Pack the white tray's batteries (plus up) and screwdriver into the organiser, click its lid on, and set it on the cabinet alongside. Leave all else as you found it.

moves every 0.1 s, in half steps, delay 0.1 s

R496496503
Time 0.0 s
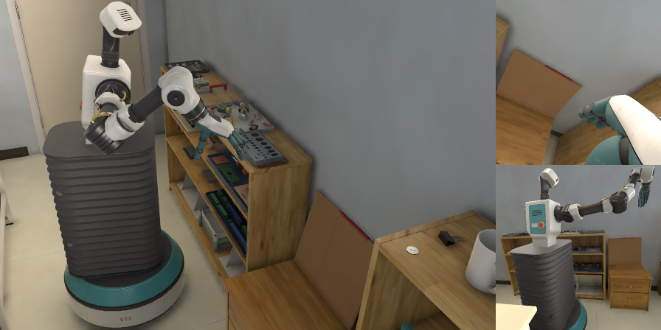C530 R483651525500600500598500520096t515488623i521606624m504606625r487607622l472604602e400647548

R496494503e497496501
R495484502e496486500
R494470504e489466499
R493458501499500497500e478436500
R495448502e467404504
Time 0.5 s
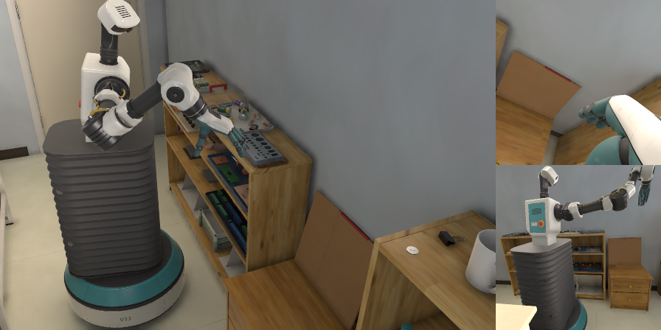C530 R483649525500600500598500521096t515488623i521606624m504606625r487607622l472604602e399643547

R496446503e471396508
R496446503e480408508
R496456503e489434504
R497464501e496452500
R499462502e495446502
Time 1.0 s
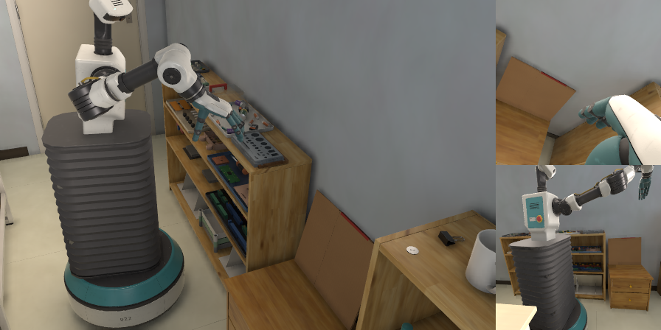C530 R482636525501600499598499521096t515488623i521606624m504606625r487607622l472604602e392622549

R498458504e495440502
R497456505e496440503
R497458505e496444503
R498458504e498444504
R499458502e498444504
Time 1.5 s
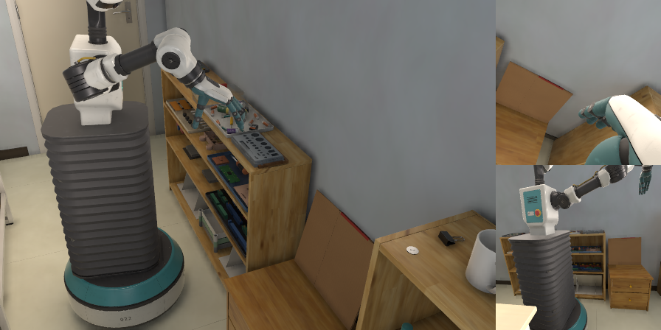C530 R482627525501600499598499521096t515488623i521606624m504606625r487607622l472604602e390608550

R499454502e500440504
R498456504e501442503
R498456504e500442504
R498460504500500500500e501448503
R498456504e502444505
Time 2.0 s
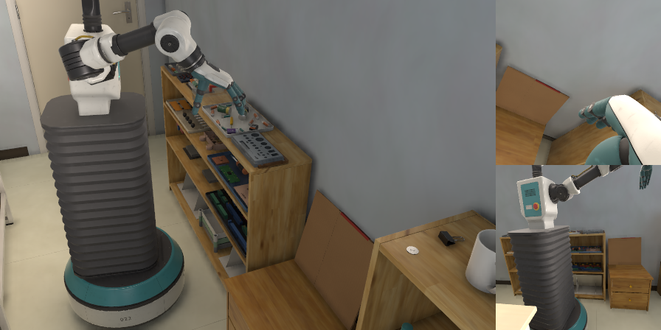C530 R482616525501600499598499521096t515488623i521606624m504606625r487607622l472604602e390594551

R500460504e501452503
R500458504e503450504
R500458504e503450504
R498458504e503450504
R497464505499500502500e502458501
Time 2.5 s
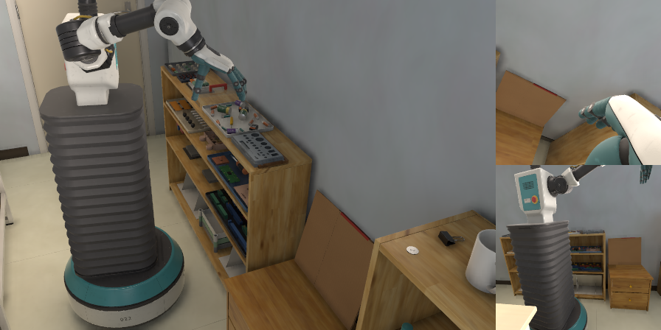C530 R483606525501600500598499521096t515488623i521606624m504606625r487607622l472604602e389581552

R498472504e501470494
R500484504
hold
hold
hold
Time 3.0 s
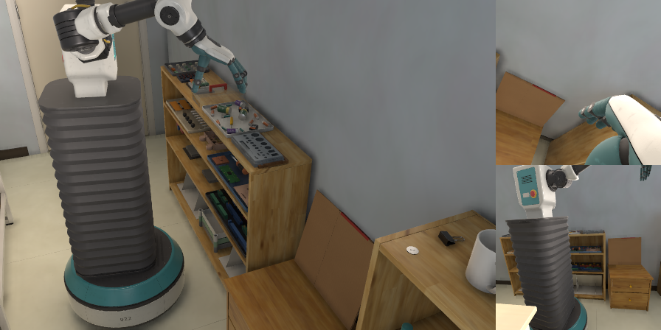C530 R483602525500600499598500521096t515488623i521606624m504606625r487607622l472604602e389574551

hold
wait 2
Ri499500500m500491500r500498500
Ri497500500m500470494r500475500l501490505
Ri495500500m501447474r501445484l504460505
Ri495500500m502448453r502440459l507438484
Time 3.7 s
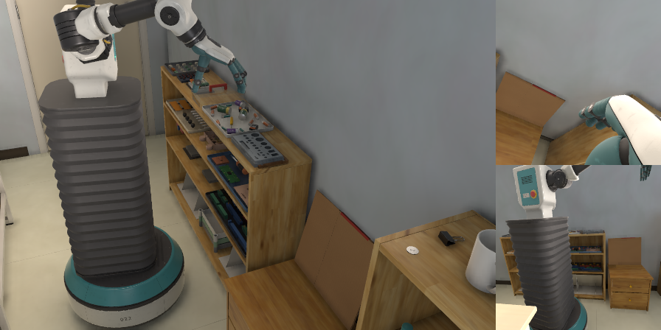C530 R483602525500600499598500521096t515488623i520606624m504595625r487601622l472603603e389574551

Rm502468456r503460446l506447457
Rr501486460l503474455
Rm501499492r501498482l500496471
Rm500500498r500500495l500500493
Rl501500498
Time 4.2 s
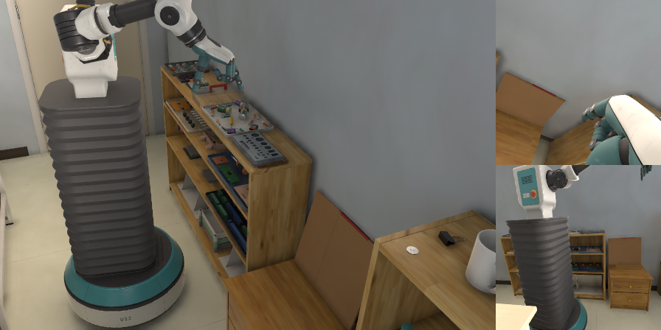C530 R483602525500600499598500521071t515488623i515605624m506543575r490540567l478539563e389574551

Rl501500498
Rl501500498
Rl500500499
Rl500501499
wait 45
R500498504
R505498507496500498500
R513496509490500497500
R524496514485498495500
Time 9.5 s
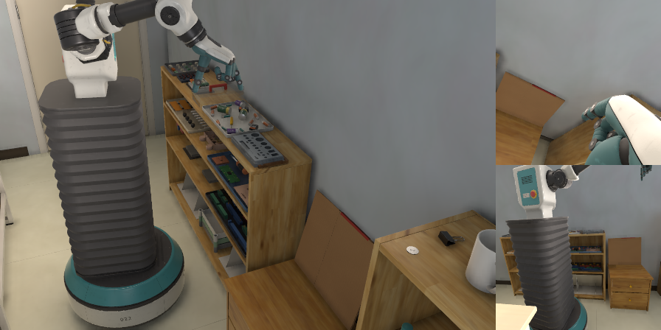C530 R483602525500600499598500521072t515488623i515605624m506544575r490540566l479539559e389574551

R537498521481496493500
R547500530476494490500
R557502538472490488500
R564502550469486487500
R570508562467482486500
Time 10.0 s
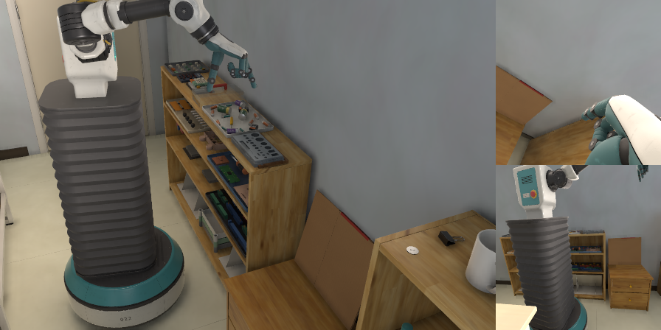C530 R493602529507598482597498525072t515488623i515605624m506544575r490540566l479539559e392570554

R574516580468476484500
R574526598471470483500
R573536617471462481500
R566550636475456483500
R553564654480450486500
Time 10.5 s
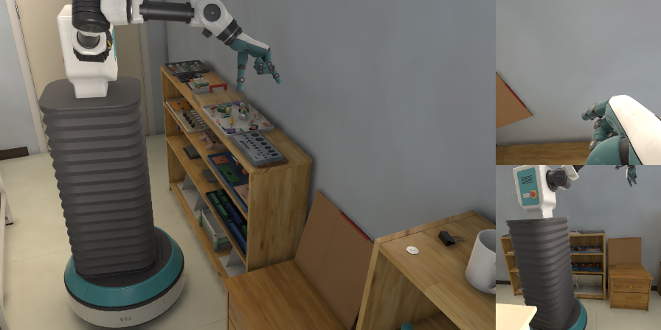C530 R512607548525589461589496546072t515488623i515605624m506544575r490540566l479539559e399563560

R536580670487444489500
R516590678493442492500
R491600683500440496500
R467606687507440499500
R443606681513442504500
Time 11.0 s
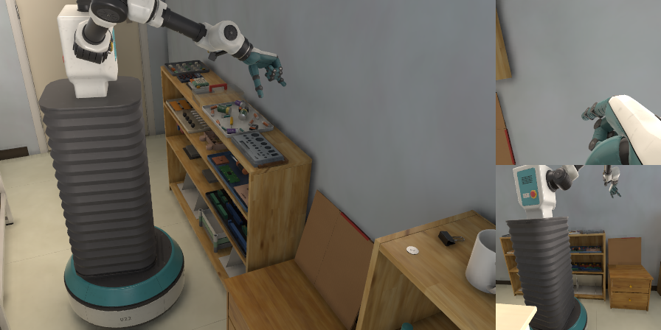C530 R521624584546582466563497577072t515488623i515605624m506544575r490540566l479539559e410557571

R419604674518444509500
R404594660521448513500
R394582644522452513500
R392570627523458516500
R396558609521464515500
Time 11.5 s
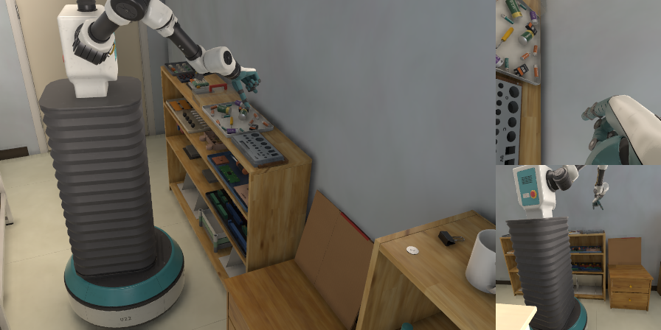C530 R503651629548588502520487597072t515488623i515605624m506544575r490540566l479539559e421558579

R407544588521472517500
R422530566518478513500
R438520547514484512500
R458510530508488506500
R478504518504494504500
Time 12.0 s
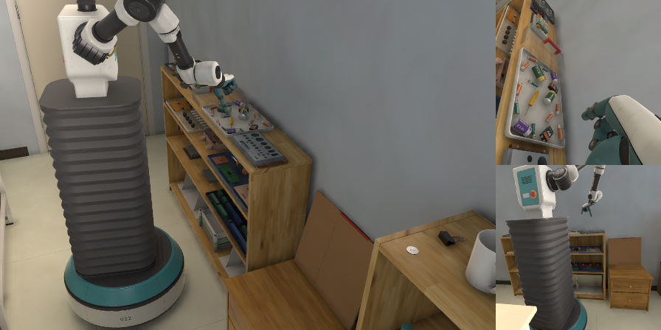C530 R482661649534590525500473596072t515488623i515605624m506544575r490540566l479539559e428560585

hold
hold
hold
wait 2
R496496503
R496494504
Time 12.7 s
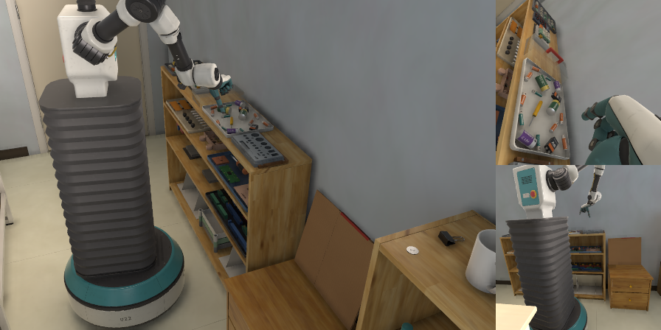C530 R480662651532591528498471596072t515488623i515605624m506544575r490540566l479539559e429560586

hold
hold
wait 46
R499496502
R502494496499502497500
R504494491499504497500
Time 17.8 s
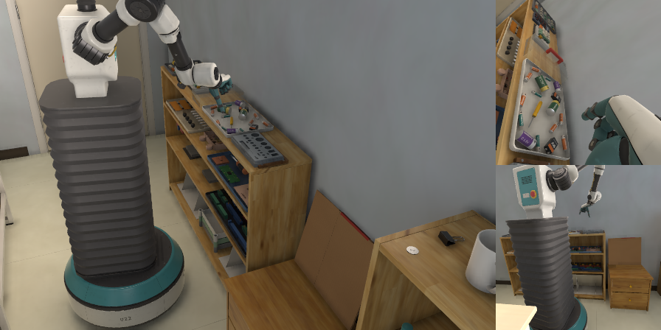C530 R479662651532591528498471596072t515488623i515605624m506544575r490540566l479539559e428560586

R507492486499506497500
R509490482499506497500
R513488478497508496500
R515488474497510496500
R517486471497512496500
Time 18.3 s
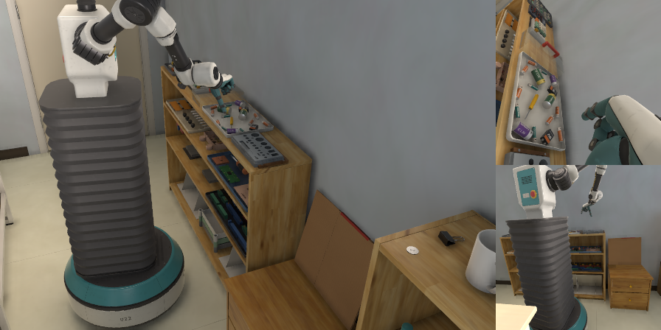C530 R482660647535590526502472596072t515488623i515605624m506544575r490540566l479539559e425562580

R518486464497512496500
R520484461498514495500
R520486456498516495500
R521486454498516495500
R520488452497518496500
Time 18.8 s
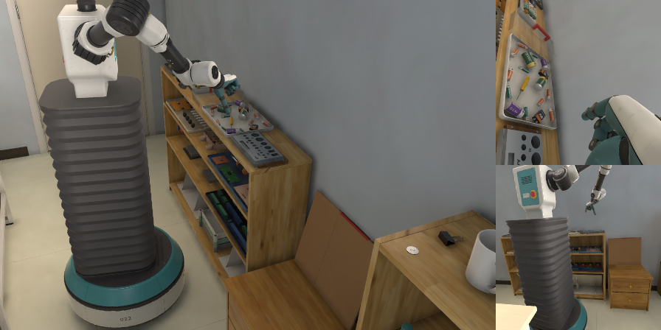C530 R487658638540589521510473596072t515488623i515605624m506544575r490540566l479539559e418567569

R521490450499520497500
R519492449499522497500
R519494449502522496500
R518498451501522498500
R515502452501524498500
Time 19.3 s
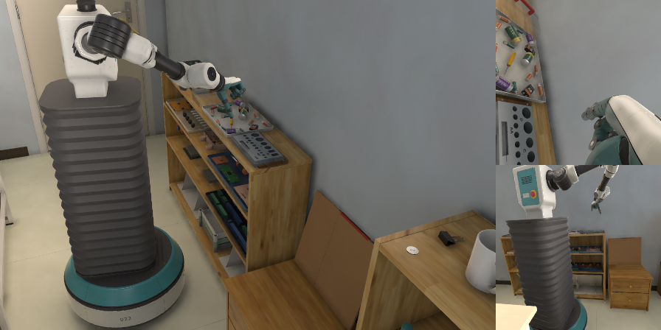C530 R493655623546588512527473593072t515488623i515605624m506544575r490540566l479539559e407581555

R515504452502524501500
R513508455504524502500
R512512459505524503500
R511516465504526504500e467602486
R511520470506526505500e475600496
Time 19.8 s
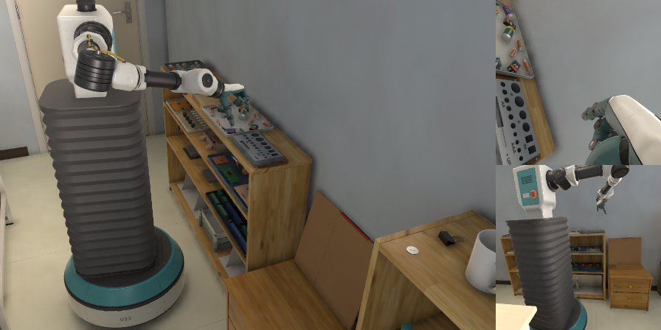C530 R496657611547588505544471585072t515488623i515605624m506544575r490540566l479539559e397603547

R510522476507524508500e479596507
R508526484509522509500e479610514
R507528490509522509500
R505528498511522510500
R505530507512520513500
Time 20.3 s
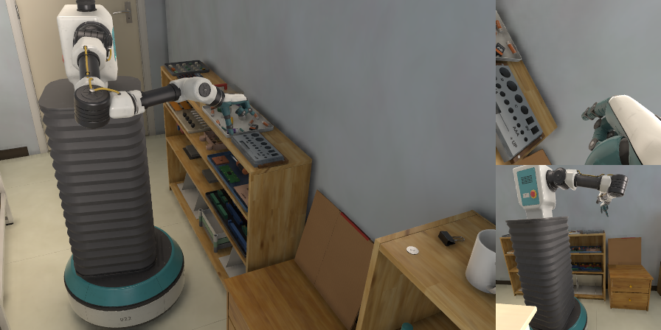C530 R498663605542591503562469572072t515488623i515605624m506544575r490540566l479539559e393629549

R506530514512518513500
R504530522511516514500
R504528529513514515500
R502526537513512515500
R501524543513510515500
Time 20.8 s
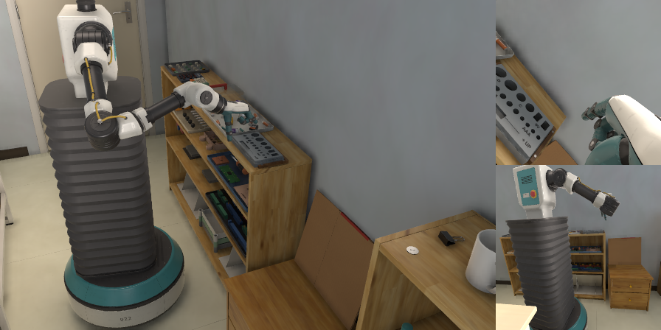C530 R499671608532594507575470559072t515488623i515605624m506544575r490540566l479539559e394653561

R501520547513510515500
R499516551513508515500
R498514553513506515500
R497512555511504514500
R497508555511502514500
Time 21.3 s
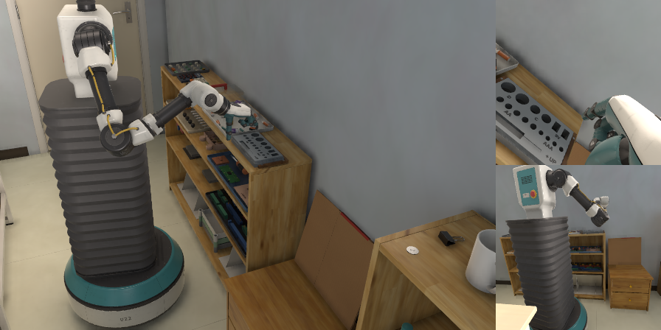C530 R499677619521597515583475550072t515488623i515605624m506544575r490540566l479539559e399668578

R495504554509502513500
R495500551509502513500
R494498548507500513500
R493498546506500510500
R493498541504500509500
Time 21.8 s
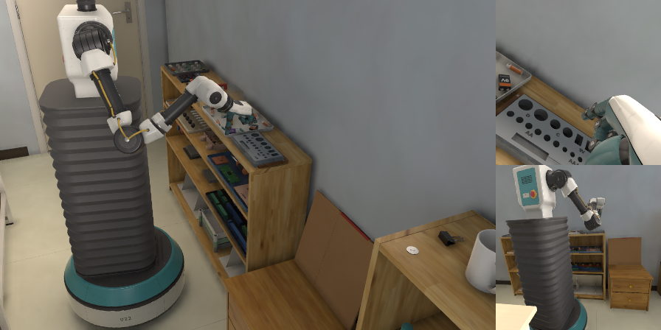C530 R498679631510597523586480547072t515488623i515605624m506544575r490540566l479539559e405675594

R495496536505500507500
R496494530504498506500
R495494524504498506500
R496494518
R496496512
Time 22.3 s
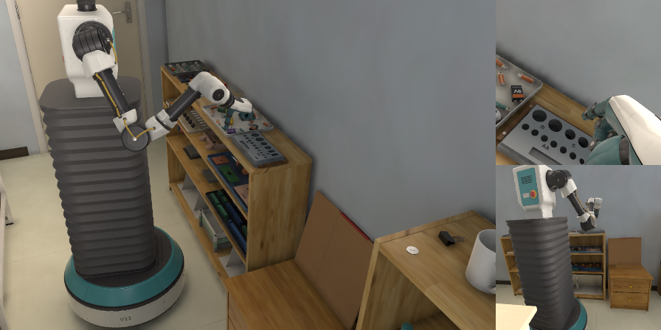C530 R496679639503596526587484547072t515488623i515605624m506544575r490540566l479539559e408678603

hold
hold
hold
hold
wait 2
R513508502506498501500t500505502i500490502
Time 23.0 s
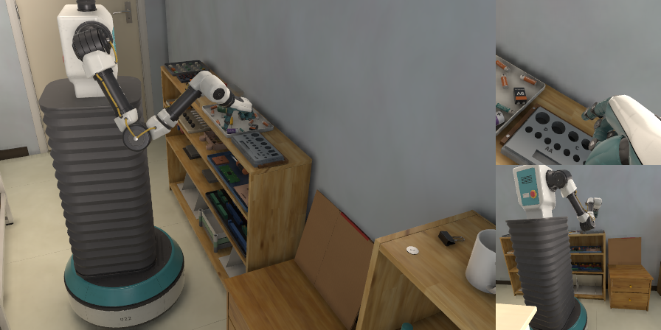C530 R496678640503596527587484547072t515488623i515605624m506544575r490540566l479539559e408678605

R530524502514496503500t500512502i500483502
R555542503521494506500t500511501i500484501
R568554503526492506500t500512500i500488500
R564548503524492505500t500509500i500489500
R547536504519494503500t500511500i500488500
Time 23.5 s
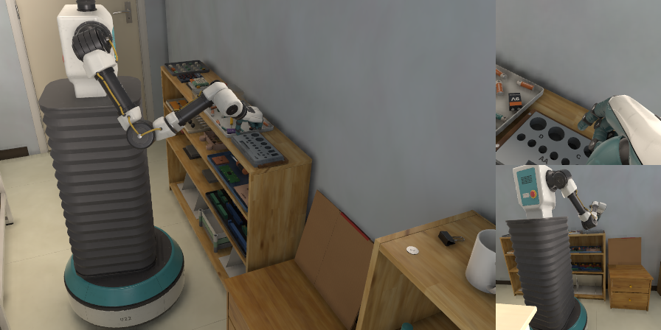C530 R507687641497591541586481548048t515502625i515586625m506544575r490540566l479539559e412675603

R525516504511498501500t500512500i500488500
Rt500510500i500495500
R497498501t500510500i500495500
Rt500509500
Rt500507499i501488498m500500499r500500499l500500499
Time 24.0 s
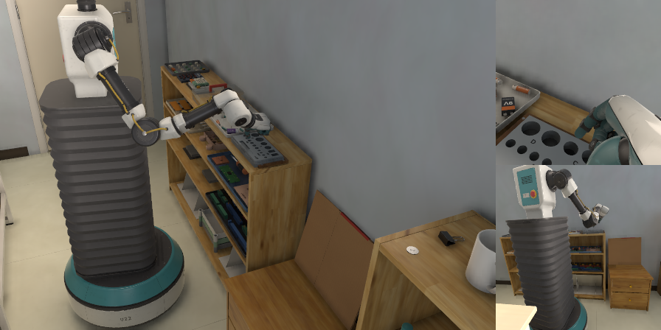C530 R512691642495588547585479548028t515516625i515574626m506544574r490540566l479539559e417673604

Rt500502500i500498500m501500500r500500501l500499500
Rt501509498i501490498m500500499r500500499l500500499
Rt499500500i499504501m500500501r500500501l500500501 B500506502
B500516506
Rt499497501i499506501 B499528511
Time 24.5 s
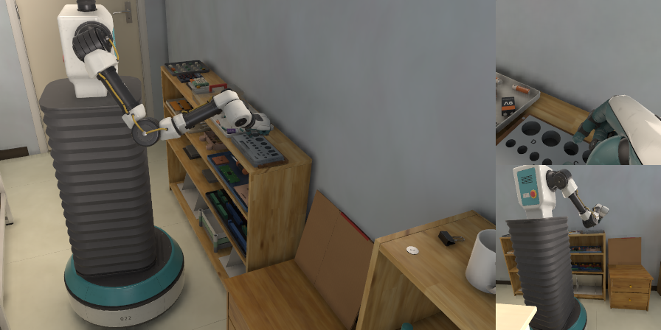C530 R512691643495588547585479548015t515525624i516567625m506543574r490540566l478539559e416673605

B499538516
B499548520
B499556522
B498561524
B498564526
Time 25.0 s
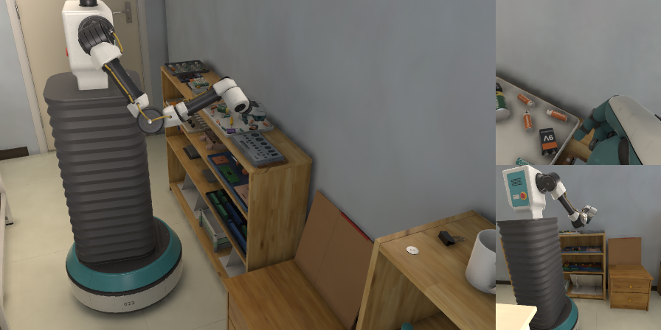C530 R507691677492588546581479554019t515523625i515571626m506543575r490540566l478539560e415673630

B498566527
B498566527
B498563526
B498558524
B498553521
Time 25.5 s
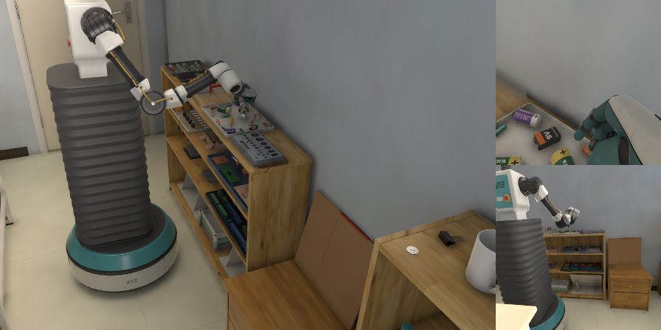C530 R497691725488588545576479562019t515523625i515571626m506543575r490540566l478539560e410673667

B499545518
B499535514
B500523510
B500512505
hold
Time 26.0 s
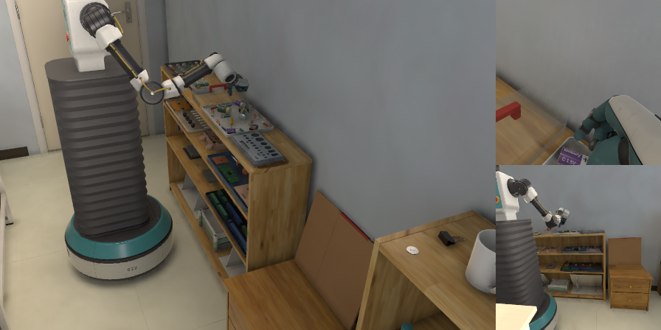C530 R489691750486589544572479566019t515523625i515571626m506543575r490540566l478539560e405672691

hold
hold
hold
hold
hold
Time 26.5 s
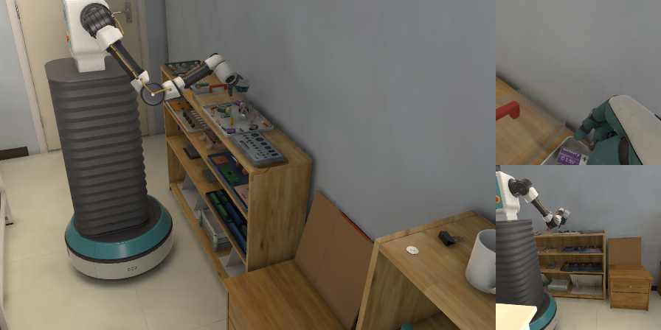C530 R489691750485588545572479566019t515523625i515571626m506543575r490540566l478539560e405673692

hold
hold
R500500500
R511512505
R524528510500498500500
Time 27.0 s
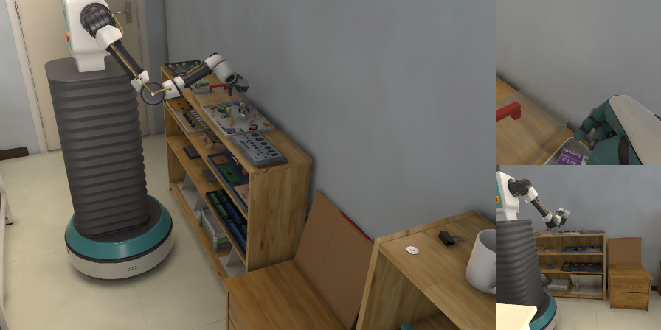C530 R489691750485588544572479566019t515523625i515571626m506543575r490540566l478539560e405673693

R536550513
R538564513498498499500
R527562509
R511548505
R499524502
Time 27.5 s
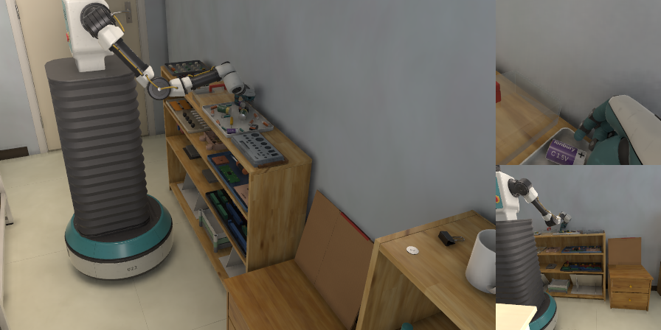C530 R497705753484589544571480567019t515523625i515571626m506543575r490540566l478539560e410669700

hold
hold
R497498501
Rt500499500
hold
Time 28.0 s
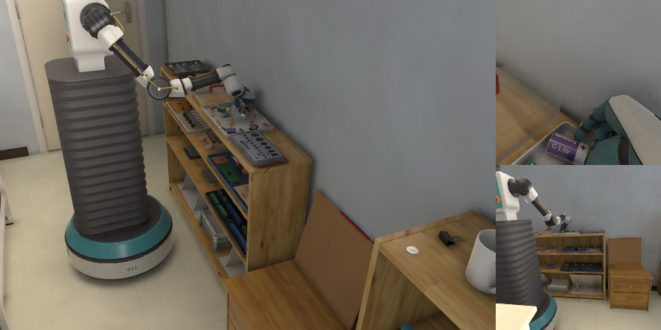C530 R497707753485589544571479567018t515524624i515571626m506543575r490540566l478539560e410669701

hold
hold
Rt500498500
Rt500501500i500497500
Rt500504500i500495500
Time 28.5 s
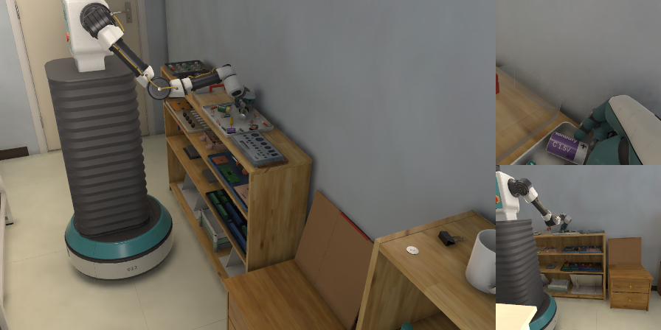C530 R497707753485589543571480567019t515523624i515571626m506543575r490540566l478539560e410669701

Ri500495500
Rt500504500i500494500
Rt499504500i500494500
Rt500501500i500499500
Rt500504499i501495498m500500499r500500499l501500499
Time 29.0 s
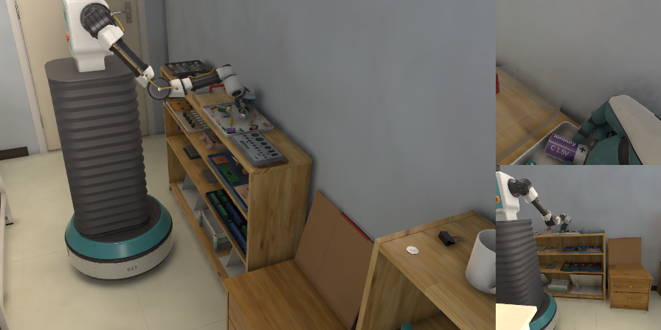C530 R497707753485589544571479567012t515527625i515565626m506543575r490540566l478539560e410669701

Rt500509498i501491497m500500497r500500497l501500497
R497496501t501513496i502487496
R498482499m500500497r500500497
R498464495t501513497m500500497r500500497l501500497
R504448470490504493500t501513497m500500497r500500497
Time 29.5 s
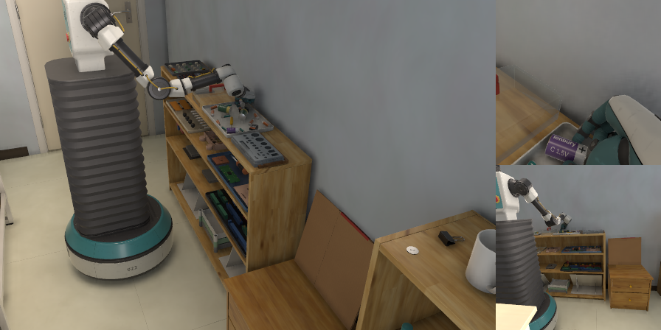C530 R497706753485589544571479567010t515528624i516563625m506544571r490540563l479539557e410669701

R510444436479510485500t501511497i501489497m500500497r500500497
R518448402468518479500t501513497i501488497m500500497r500500497l500500498
R523458384462520477500m500500497l500500498
R526468377459520475500m500500497r500501497l500500498
R527474375456520476500t502513496m500500497l500501498
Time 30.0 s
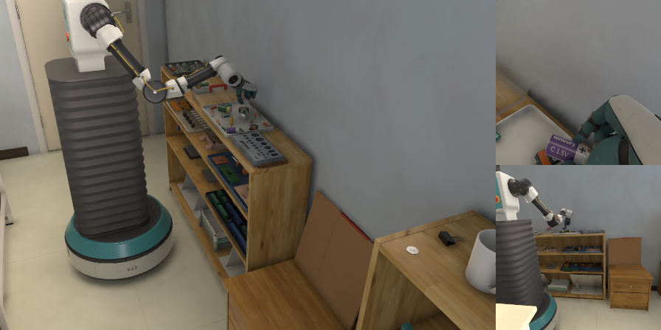C530 R501696735499596527575483563010t515528624i515564625m507544567r490540559l479539554e408670691

R525478374456520476500
R525482374455518478500i502488496m500501498r499501499
R528484373455518478500
R527488375454518479500m500501498r500501499l500501499
R528492373453516478500
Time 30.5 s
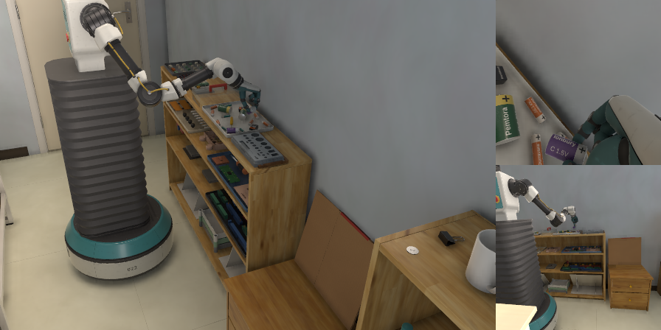C530 R510691700521597486583490555010t516529624i515564625m507545564r490541557l479540552e405668679

R530494374452516480500
R530496374452516480500r500502499l500501500
R530498374451516482500
R529504376453514483500
R528508382454512484500
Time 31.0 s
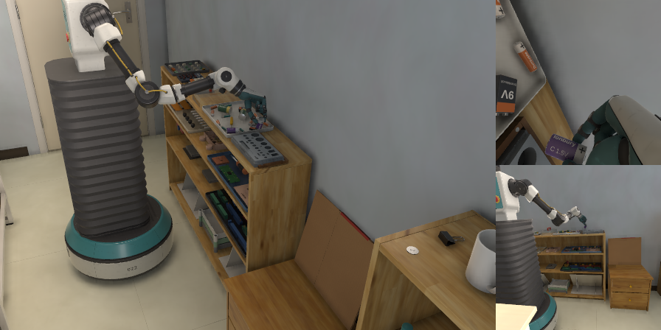C530 R517690667531579447589497546010t516529624i515564625m507545562r490543556l478542551e404666673

R522516408463508488500
R512524441475506492500
R505522473
hold
hold
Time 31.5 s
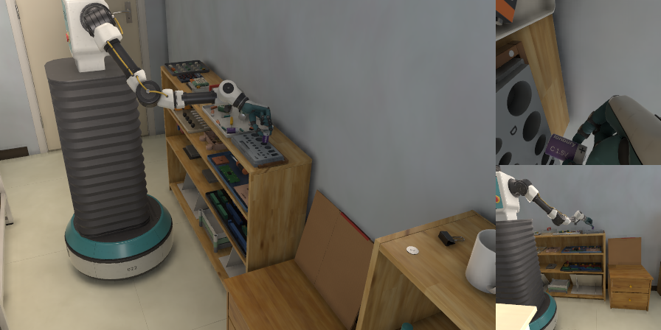C530 R522695650532563430591500542010t516529624i515564625m507545562r490543556l478542551e405665673

hold
hold
R493502501501500503500
R490508502502500505500
R491508500502500505500
R494504499t500512497
